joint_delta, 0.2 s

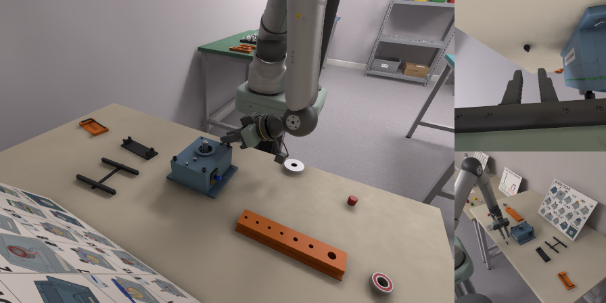R joints -24 42 6 120 -51 72 -14, 399 23 51, -7 -85 -53, 100 -8 0, 23. Torso joints 510. Base. Camera 918 285 421, -72 -37 -59, -47 88 4

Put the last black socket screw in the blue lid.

R499507499498498497504500
